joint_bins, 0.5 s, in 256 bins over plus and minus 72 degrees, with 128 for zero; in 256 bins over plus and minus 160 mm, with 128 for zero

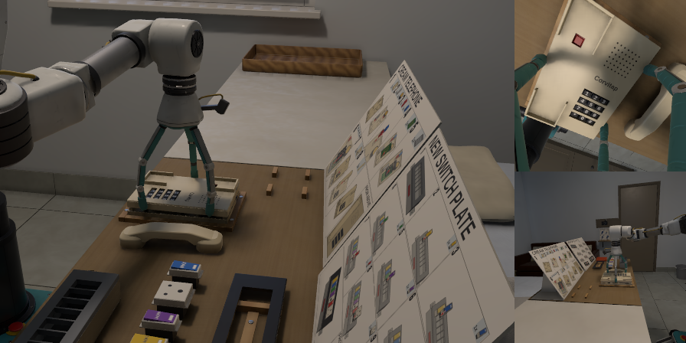R joints 83 39 -77 122 82 -100 170, 529 -104 820, 0 -3 -100, 1 -100 3, 151, tips 0 -94 199, 62 44 203, -61 44 203. Torso joints 247. Camera 809 -1050 1295, -13 91 -40, 99 15 2

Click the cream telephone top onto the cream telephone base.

129 129 129 130 128 128 129 198 128 128 128 128 128 128 128 128 128 128
